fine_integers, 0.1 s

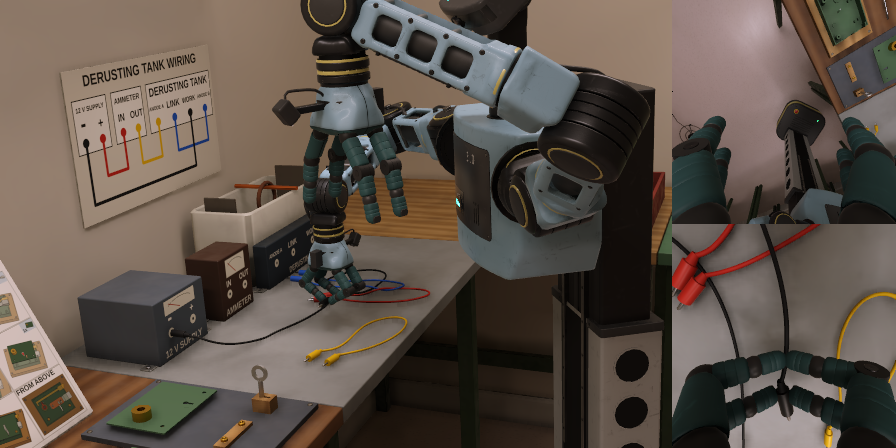R 321 -278 36, 0 0 -100, -70 71 0, 0, tips 19 -5 109, 19 8 109, -19 11 108, -19 -13 108. L 362 360 408, 0 0 -100, 43 -90 0, 112, tips 19 66 131, 19 -66 131, -19 -66 131, -19 66 131. Base. Camera 506 1359 664, -12 -96 -27, -99 14 -7
32078,-27776,3613,-11855,29066,-53,0,1857,-532,10883,1857,814,10881,-1857,1119,10827,-1857,-1284,10832,36188,35995,40800,-30626,-6867,23,11170,1857,6609,13105,1857,-6607,13104,-1857,-6608,13104,-1857,6612,13102,0,0,0

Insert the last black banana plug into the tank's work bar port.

33292,-31992,6081,-6765,30669,-59,0,1857,-116,10571,1857,102,10432,-1857,542,10473,-1857,-691,10477,36193,35973,40795,-30636,-6870,8,11170,1857,6610,13104,1857,-6607,13104,-1857,-6608,13104,-1857,6614,13101,-3,3,0
